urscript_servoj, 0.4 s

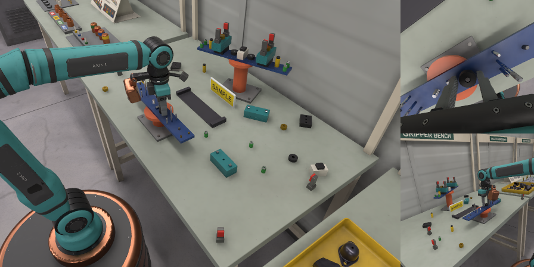R joints -7 -16 116 0 80 -165, 483 55 102, 0 0 -100, -14 -99 0, 38. Base. Camera 221 -806 787, 32 67 -67, 90 -44 0
servoj([-0.1300, -0.2866, 2.0238, -0.0016, 1.4024, -2.8719])
rq_move(168)
set_base([0.000, 0.000, 0.0000])

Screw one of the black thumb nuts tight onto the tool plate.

servoj([-0.1298, -0.2860, 2.0234, -0.0010, 1.4036, -2.8794])
rq_move(255)
set_base([0.000, 0.000, 0.0001])
